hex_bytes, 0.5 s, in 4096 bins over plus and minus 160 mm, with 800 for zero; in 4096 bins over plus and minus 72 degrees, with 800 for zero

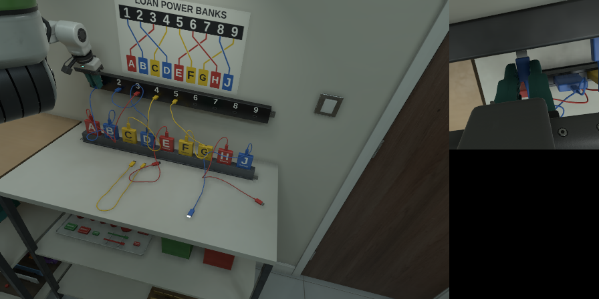R -489 441 997, 6 94 33, 98 0 -19, 15. Base. Camera 1549, 7 58 81, 99 -13 0

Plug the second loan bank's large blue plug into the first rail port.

8CC8028487FD80C7FAFFF7FC800801
